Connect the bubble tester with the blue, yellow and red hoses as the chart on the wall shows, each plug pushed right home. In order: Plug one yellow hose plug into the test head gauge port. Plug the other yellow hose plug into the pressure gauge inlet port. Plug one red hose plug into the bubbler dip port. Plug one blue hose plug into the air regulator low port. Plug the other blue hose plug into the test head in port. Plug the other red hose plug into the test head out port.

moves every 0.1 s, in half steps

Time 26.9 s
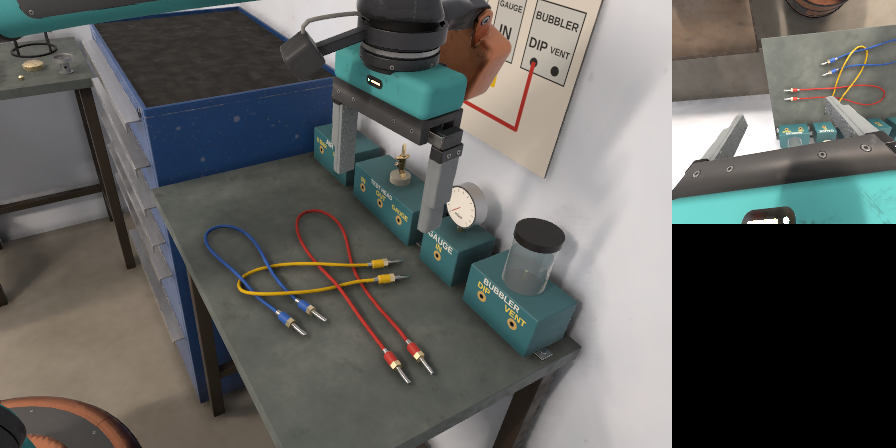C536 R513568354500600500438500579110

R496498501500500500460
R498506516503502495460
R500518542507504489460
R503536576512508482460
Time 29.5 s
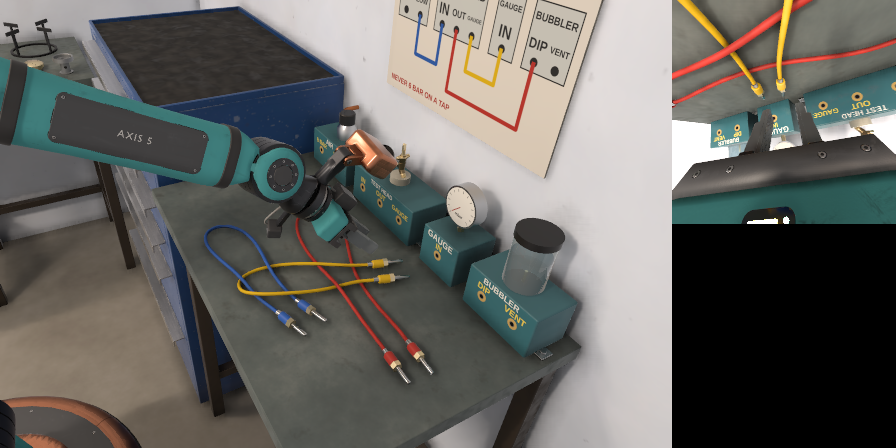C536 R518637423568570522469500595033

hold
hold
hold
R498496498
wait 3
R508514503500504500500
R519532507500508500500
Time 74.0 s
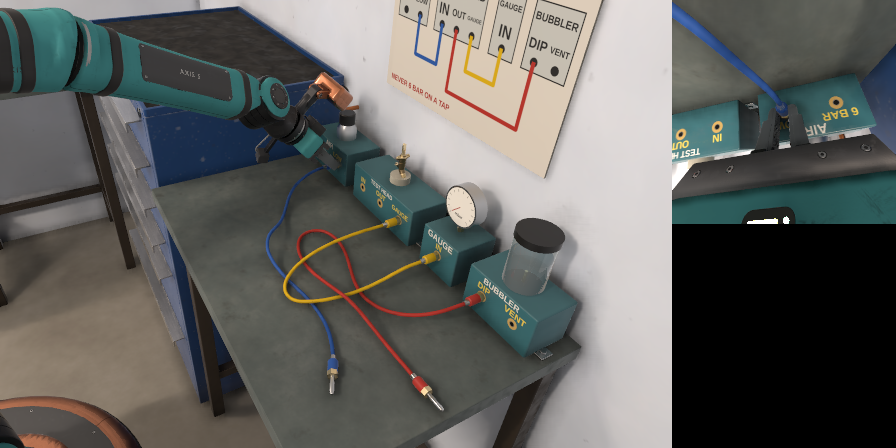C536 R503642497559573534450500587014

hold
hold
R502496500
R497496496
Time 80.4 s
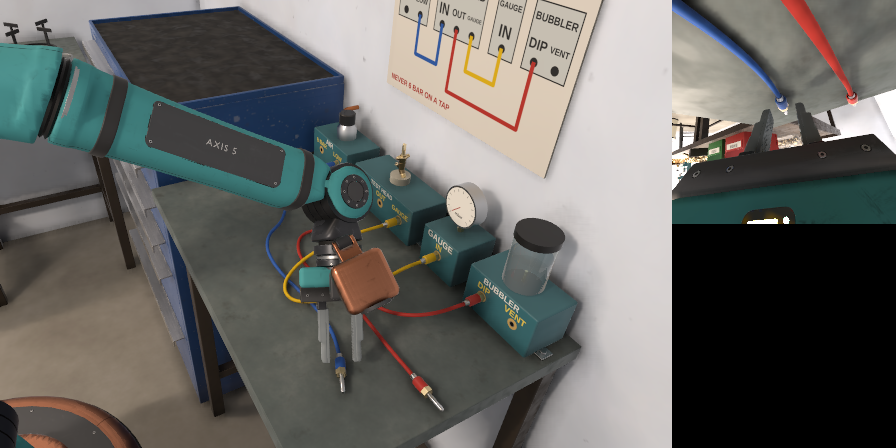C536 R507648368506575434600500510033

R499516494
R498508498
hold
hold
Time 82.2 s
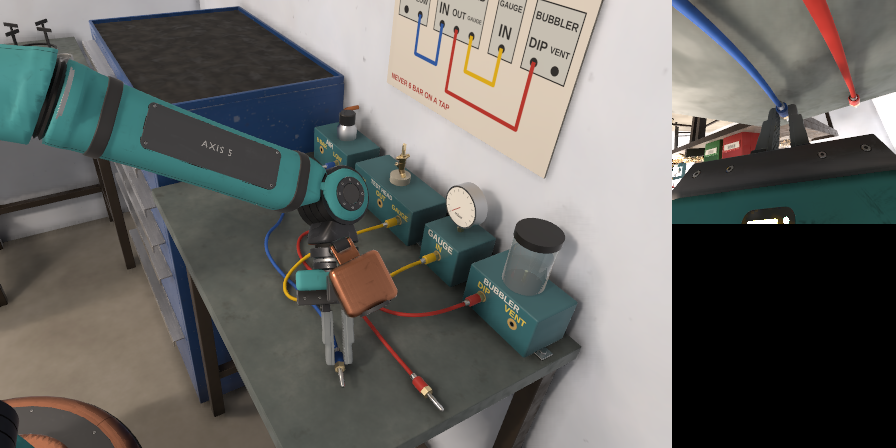C536 R506647368509575434599501514014

R447450538500454498500
R442460559500444498500
R442470577500440500500
R444476589502436500500
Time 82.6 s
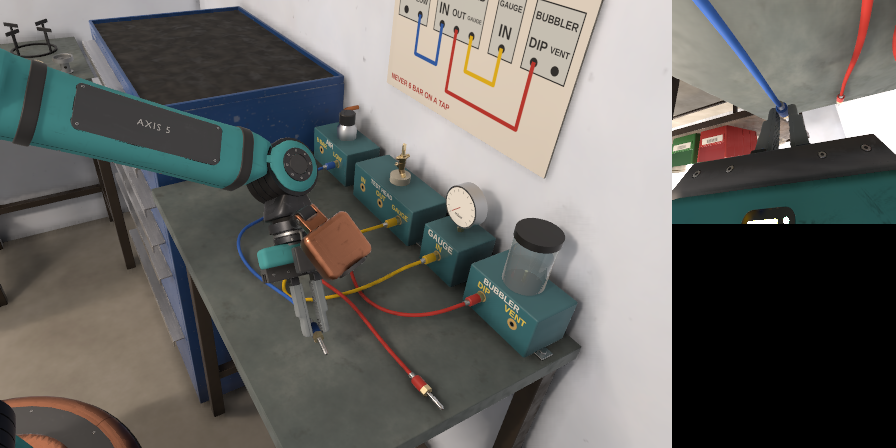C536 R497640376528574439591500542014

R445480595502436500500
R445482597502434500500
R449484600502434500500
R458486605502434502500
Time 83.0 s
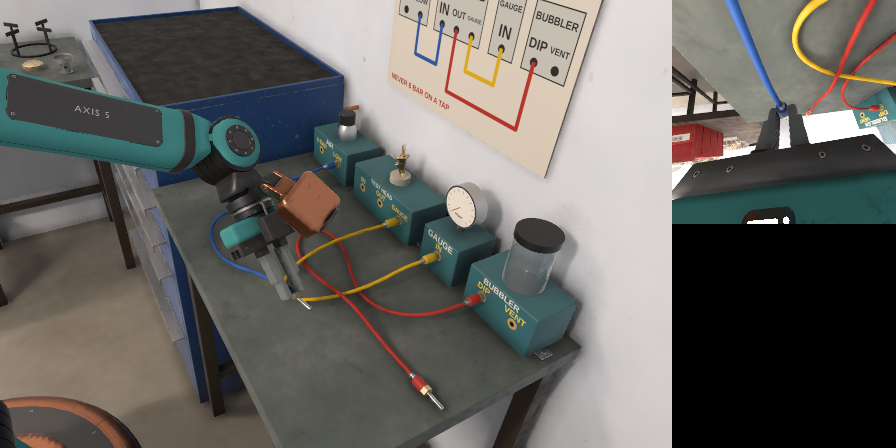C536 R489637390546574451573501569014

R469490609502436500500
R482492614502436500500
R492496616502434500500
R498496619502434502500
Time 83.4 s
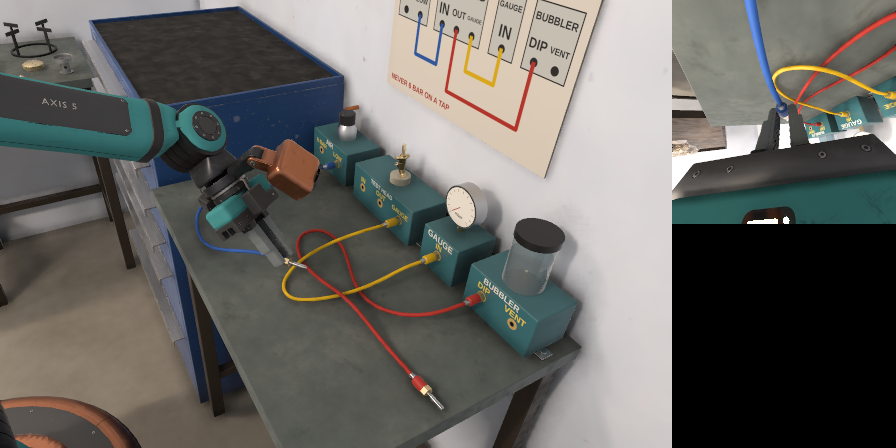C536 R484635410562574474538501592014

R503498623502434502500
R505498624502434500500
R511500626502434500500
R520502628502434500500
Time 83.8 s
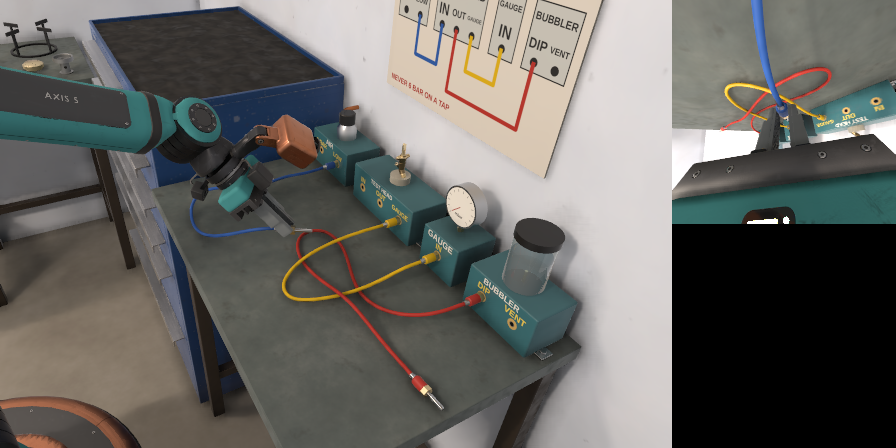C536 R484635431567574498502501600014

R537506632502436502500
R555508634502438502500
R573516631502442500500
R588522623504450499500
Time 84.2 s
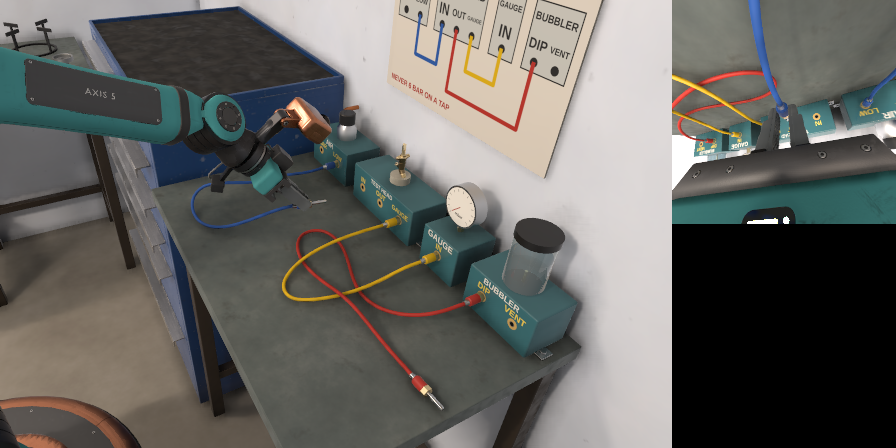C536 R492637453562575521466501594014

R589526605504462499500
R581528577504476499500
R561522548
hold
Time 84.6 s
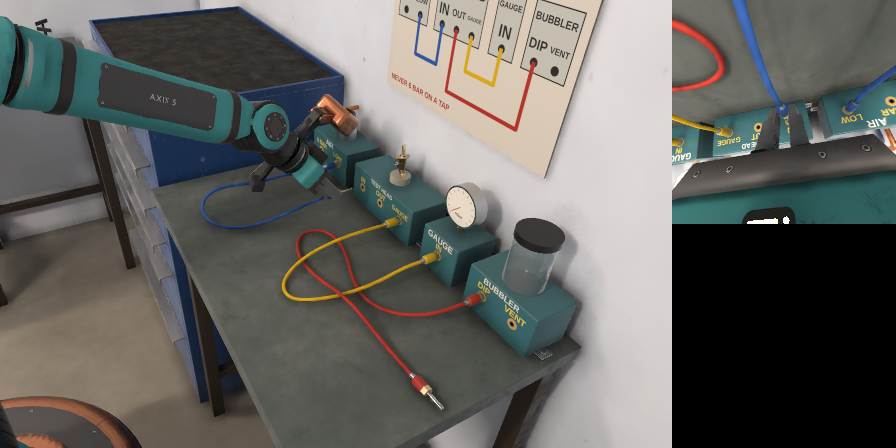C536 R504641467558575532451500587014

hold
hold
R500498500
hold
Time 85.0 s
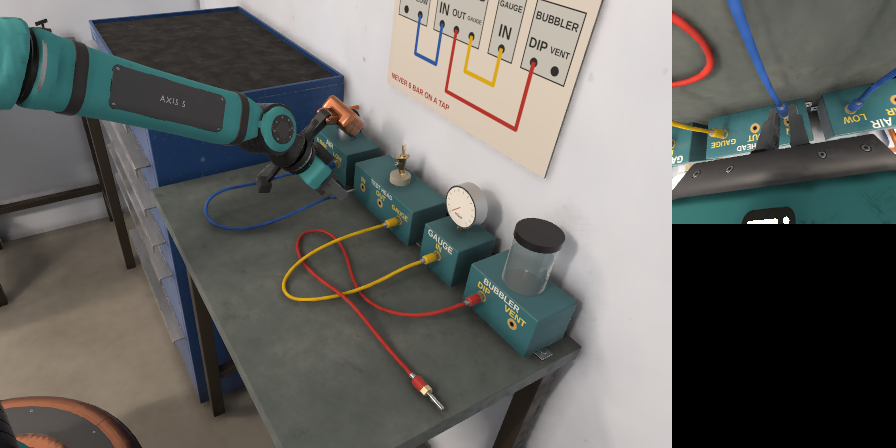C536 R507642469558575533450500587014

hold
R500498498
hold
hold
R502498500
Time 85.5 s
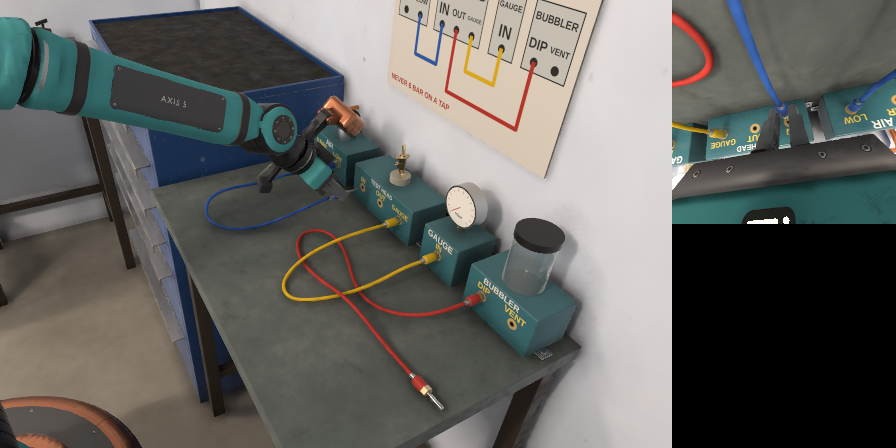C536 R507643469558575533450500587014

R506496501
R510496503498500500500
R511496505
R511498507
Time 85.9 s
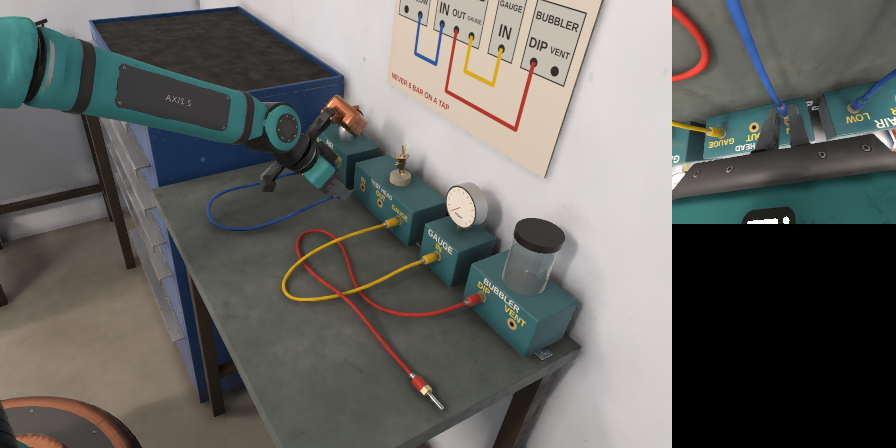C536 R509643470557575533450500587014

R511498507500500498500
R513496506501500496500
R513494506503500495500
R513494508503500495500
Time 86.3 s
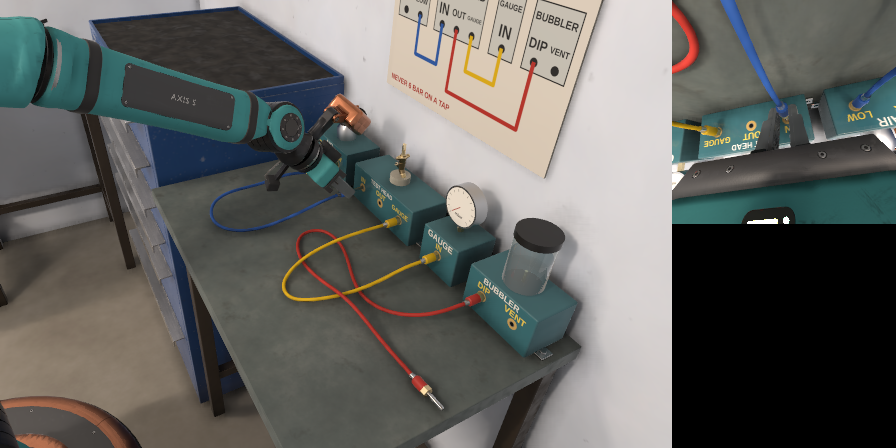C536 R511642471559574533450500587014

R513494506503500495500
R513494506
R513494506
R515494508501500496500
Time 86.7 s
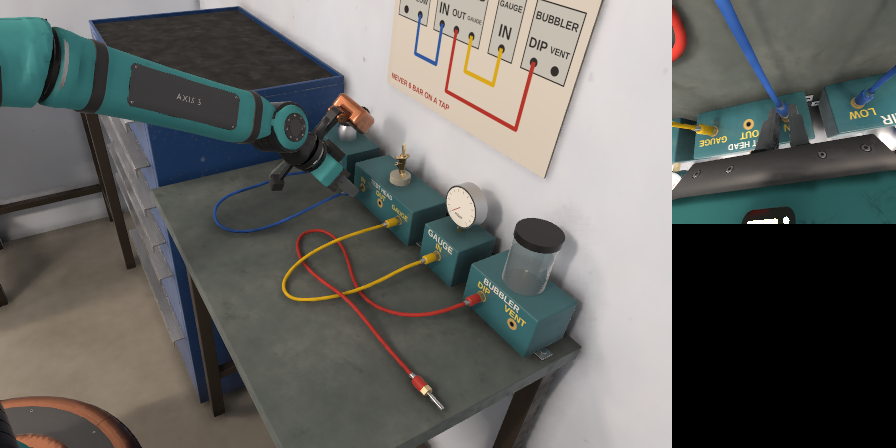C536 R513642472559573534450500587014

R515496506
R515496506
R517496508
R519496509
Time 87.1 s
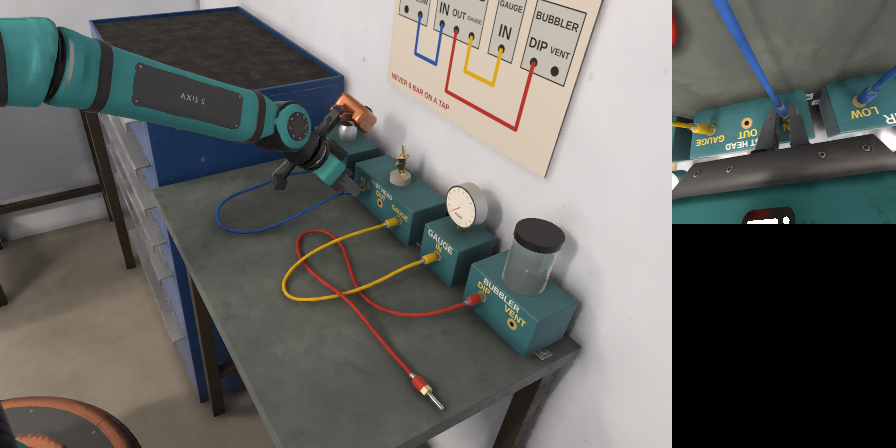C536 R514642473559573534450501587014

R522496511
R519496509
hold
hold
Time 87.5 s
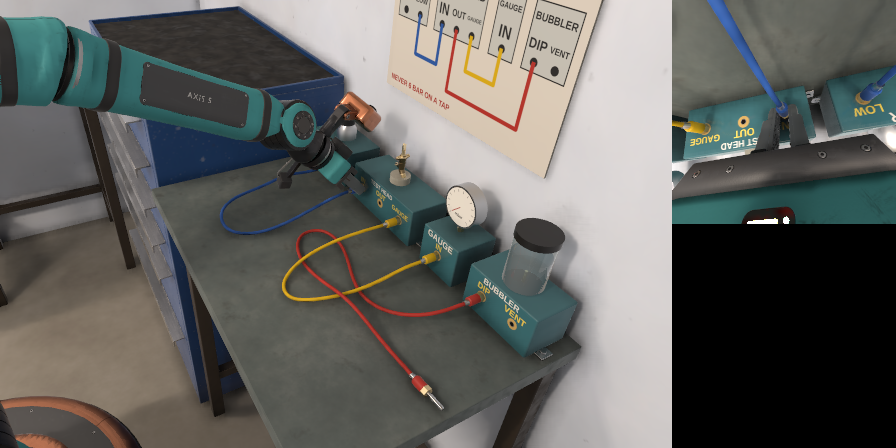C536 R516642474559573534450501587014

hold
R502496500
R497496496
R495496495
hold
